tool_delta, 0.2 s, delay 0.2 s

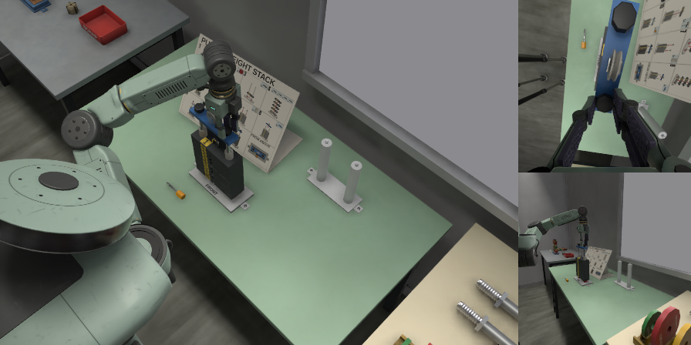R -100 1080 896, 0 100 0, 58 0 82, 27. Base. Camera 1418, -1 82 57, 100 1 0

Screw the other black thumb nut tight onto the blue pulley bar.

R500501499500500607473 B500500500
